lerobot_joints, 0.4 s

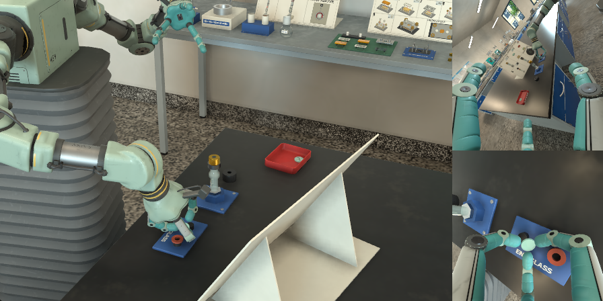R joints 75 67 -87 80 -92 68 -78, 545 -419 16, 28 38 -88, -37 -80 -46, 26, tips 0 -21 133, 18 10 132, -18 11 132. L joints 26 48 0 129 -94 74 -150, 415 153 265, 30 -94 -19, -93 -24 -27, 142, tips 0 82 147, 71 -41 147, -71 -41 147. Torso joints 353. Base. Camera 794 -1396 785, -14 86 -50, 99 16 0
{"right_j1.pos": 74.8, "right_j2.pos": 67.0, "right_j3.pos": -86.6, "right_j4.pos": 80.0, "right_j5.pos": -91.5, "right_j6.pos": 68.2, "right_j7.pos": -77.6, "right_grip.pos": 18, "right_thumb_x.pos": 0.0, "right_thumb_y.pos": -20.7, "right_thumb_z.pos": 132.5, "right_index_x.pos": 18.2, "right_index_y.pos": 10.5, "right_index_z.pos": 132.5, "right_middle_x.pos": -18.4, "right_middle_y.pos": 10.6, "right_middle_z.pos": 132.5, "left_j1.pos": 25.9, "left_j2.pos": 47.8, "left_j3.pos": -0.2, "left_j4.pos": 129.1, "left_j5.pos": -93.7, "left_j6.pos": 74.3, "left_j7.pos": -149.6, "left_grip.pos": 100, "left_thumb_x.pos": 0.0, "left_thumb_y.pos": 82.0, "left_thumb_z.pos": 146.6, "left_index_x.pos": 71.1, "left_index_y.pos": -41.0, "left_index_z.pos": 146.5, "left_middle_x.pos": -71.1, "left_middle_y.pos": -41.0, "left_middle_z.pos": 146.5, "t1.pos": 352.7, "forward.pos": 0.0, "left.pos": 0.0, "turn_left.pos": 0.0}

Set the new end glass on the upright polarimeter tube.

{"right_j1.pos": 74.5, "right_j2.pos": 66.9, "right_j3.pos": -86.6, "right_j4.pos": 79.8, "right_j5.pos": -91.4, "right_j6.pos": 67.8, "right_j7.pos": -77.6, "right_grip.pos": 9, "right_thumb_x.pos": 0.0, "right_thumb_y.pos": -14.2, "right_thumb_z.pos": 132.6, "right_index_x.pos": 11.7, "right_index_y.pos": 6.7, "right_index_z.pos": 132.5, "right_middle_x.pos": -12.0, "right_middle_y.pos": 7.2, "right_middle_z.pos": 132.4, "left_j1.pos": 25.9, "left_j2.pos": 47.8, "left_j3.pos": -0.2, "left_j4.pos": 129.1, "left_j5.pos": -93.7, "left_j6.pos": 74.3, "left_j7.pos": -149.6, "left_grip.pos": 100, "left_thumb_x.pos": 0.0, "left_thumb_y.pos": 82.0, "left_thumb_z.pos": 146.6, "left_index_x.pos": 71.1, "left_index_y.pos": -41.0, "left_index_z.pos": 146.5, "left_middle_x.pos": -71.1, "left_middle_y.pos": -41.1, "left_middle_z.pos": 146.5, "t1.pos": 352.7, "forward.pos": 0.0, "left.pos": 0.1, "turn_left.pos": 0.0}
